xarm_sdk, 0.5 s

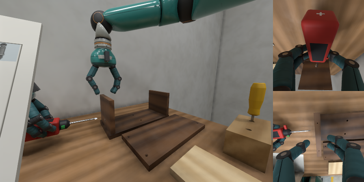R 532 -152 165, -1 -1 -100, -1 -100 1, 44, tips 0 -31 146, 12 30 146, -12 30 147. L 538 22 68, 0 -43 -90, 100 -1 1, 35, tips 0 26 145, 12 -27 147, -12 -27 146. Base. Camera 175 -52 210, 82 -56 -14, -57 -83 0
right.set_servo_cartesian([532.2, -151.5, 165.5, 179.6, 0.3, -0.5])
right.set_gripper_position(295)
right.move_thumb(0.0, -30.8, 145.6)
right.move_index(11.5, 29.6, 146.4)
right.move_middle(-11.5, 30.3, 147.2)
left.set_servo_cartesian([538.2, 21.5, 68.3, 179.7, 25.7, 89.3])
left.set_gripper_position(237)
left.move_thumb(0.0, 25.7, 144.8)
left.move_index(11.5, -26.6, 146.8)
left.move_middle(-11.5, -26.6, 146.4)
base.move(0.0, 0.0, 0.0)

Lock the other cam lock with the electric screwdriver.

right.set_servo_cartesian([532.5, -151.3, 134.4, 179.6, 0.3, -0.5])
right.set_gripper_position(296)
right.move_thumb(0.0, -31.8, 145.5)
right.move_index(11.5, 29.5, 146.4)
right.move_middle(-11.5, 30.4, 147.1)
left.set_servo_cartesian([538.0, 21.7, 69.5, 179.6, 25.6, 89.3])
left.set_gripper_position(139)
left.move_thumb(0.0, -9.5, 128.7)
left.move_index(11.5, 5.2, 133.8)
left.move_middle(-11.5, 4.2, 134.4)
base.move(-0.2, -0.1, 0.0)
